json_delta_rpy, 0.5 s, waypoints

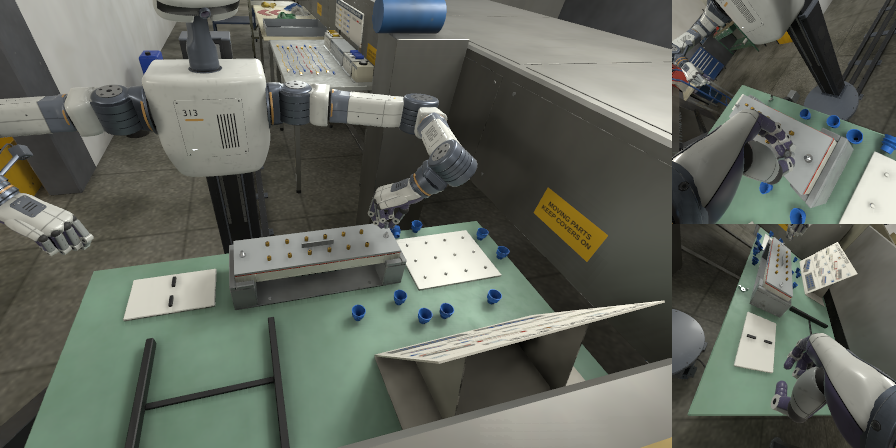R 395 -295 174, 0 0 -100, 34 94 0, 10, tips 18 29 106, 18 65 108, 7 44 74, -10 40 66, -22 39 59. L 426 390 169, 0 0 -100, 49 87 0, 7, tips 15 -34 124, 24 -57 125, 6 -56 125, -10 -43 56, -22 -42 51. Base. Camera 990 97 690, -73 21 -65, 24 97 5

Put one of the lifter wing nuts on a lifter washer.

{"right": {"position": {"x": 0.2, "y": -0.1, "z": -0.1}, "index": {"index_x": 0.3, "index_y": -0.1, "index_z": 0.3}, "middle": {"middle_x": 0.0, "middle_y": -0.7, "middle_z": -0.7}, "ring": {"ring_x": -0.1, "ring_y": 0.0, "ring_z": -0.3}, "little": {"little_x": 0.5, "little_y": 0.4, "little_z": -0.3}}, "left": {"position": {"x": -6.3, "y": 12.9, "z": -12.1}, "rotation": {"roll": 0.0, "pitch": 0.0, "yaw": -0.6}, "grip": 0.00, "thumb": {"thumb_x": 1.0, "thumb_y": -9.1, "thumb_z": -2.8}, "index": {"index_x": -1.2, "index_y": 6.0, "index_z": -2.0}, "middle": {"middle_x": -0.2, "middle_y": 3.4, "middle_z": -1.5}, "ring": {"ring_x": -0.1, "ring_y": -0.2, "ring_z": -0.3}, "little": {"little_x": 0.4, "little_y": 0.1, "little_z": 0.2}}}
